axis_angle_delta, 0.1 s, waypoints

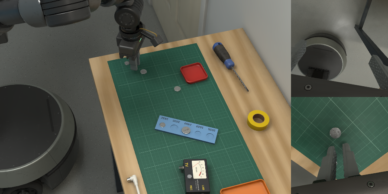R 497 -353 31, 4 -3 -100, -54 -84 0, 13. L 521 -83 65, 0 0 -100, 0 -100 0, 110. Camera 286 -1301 1054, 16 61 -77, 96 -26 -1

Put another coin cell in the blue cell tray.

right position: -0.1 0.2 0.1; rotation: 0.94 -0.28 0.21 0.4
left position: 0.0 0.0 0.0
